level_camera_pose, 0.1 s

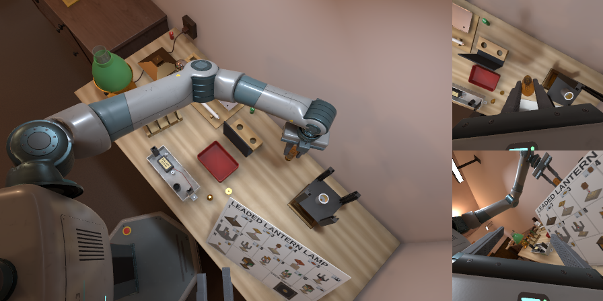R -5 894 -54, -8 -4 100, 50 86 8, 128. L 254 895 326, -1 100 0, 97 1 -23, 31. Base. Camera 1927, 3 94 35, 100 -3 0
R499724237492496600550586508128 L563724332499600500597501477031 B500500500

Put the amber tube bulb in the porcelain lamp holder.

R499724236 L574723318500600500600500492029
